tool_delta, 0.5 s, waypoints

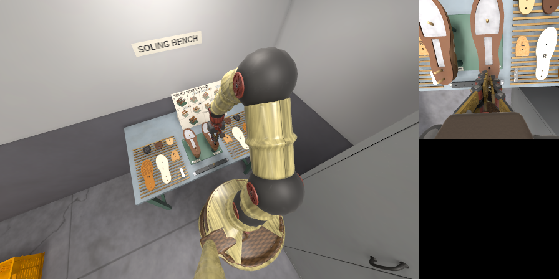R 38 774 479, 0 100 0, 91 0 41, 4. Base. Camera 955, 0 85 53, 100 0 0

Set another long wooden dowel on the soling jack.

R501502515500500500496 B500500500
